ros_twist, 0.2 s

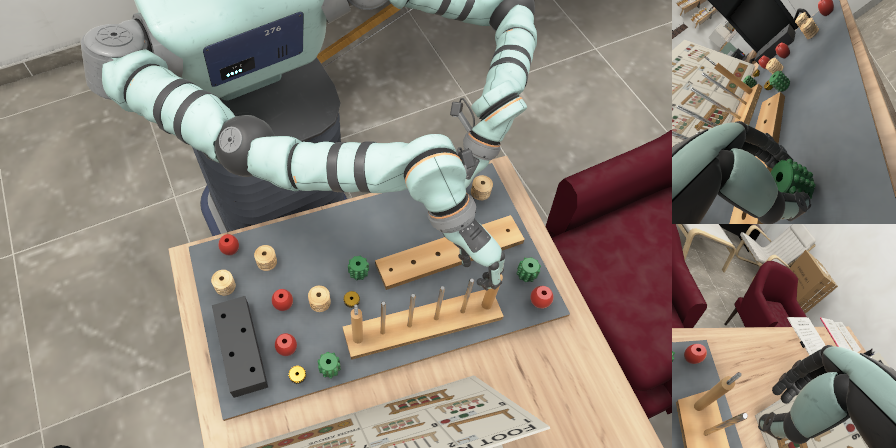R 675 133 202, 0 0 -100, 96 29 0, 22, tips 13 21 105, 17 56 106, 4 57 106. L 475 230 45, 0 0 -100, -48 88 0, 30, tips 13 -19 104, 18 -61 105, 3 -62 105. Camera 990 -202 1077, -47 18 -86, 43 90 -5

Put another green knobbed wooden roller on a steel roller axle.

right_twist: {linear: {x: 0.108, y: -0.132, z: -0.042}, angular: {x: 0.00, y: 0.01, z: -0.37}}
right_gripper: {position: 0.038}
right_thumb: {thumb_x: -0.003, thumb_y: -0.042, thumb_z: 0.000}
right_index: {index_x: 0.000, index_y: 0.049, index_z: 0.000}
right_middle: {middle_x: 0.000, middle_y: 0.050, middle_z: 0.000}
left_twist: {linear: {x: 0.110, y: -0.086, z: 0.110}, angular: {x: 0.00, y: 0.00, z: 0.13}}
left_gripper: {position: 0.016}
left_thumb: {thumb_x: 0.000, thumb_y: 0.000, thumb_z: 0.000}
left_index: {index_x: 0.000, index_y: 0.000, index_z: 0.000}
left_middle: {middle_x: 0.000, middle_y: 0.000, middle_z: 0.000}
